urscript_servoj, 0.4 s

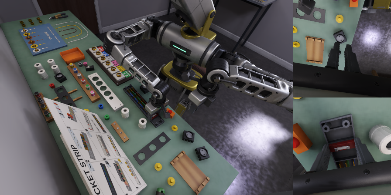R joints 97 0 -108 96 96 -72 16, 347 69 26, 0 0 -100, 98 -21 0, 51. L joints 123 62 -99 129 115 -96 -35, 310 219 207, 0 0 -100, -98 21 0, 13. Torso joints 390. Base. Camera 720 251 696, -51 -34 -79, -64 76 9
servoj([1.6923, 0.0068, -1.8806, 1.6769, 1.6691, -1.2535, 0.2744]) # right
rq_move(136) # right
servoj([2.1509, 1.0794, -1.7300, 2.2532, 2.0052, -1.6778, -0.6044]) # left
rq_move(225) # left
set_torso([0.390])
set_base([0.000, 0.000, 0.0000])

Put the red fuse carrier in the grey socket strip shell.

servoj([1.6908, 0.0065, -1.8820, 1.6766, 1.6675, -1.2522, 0.2748]) # right
rq_move(110) # right
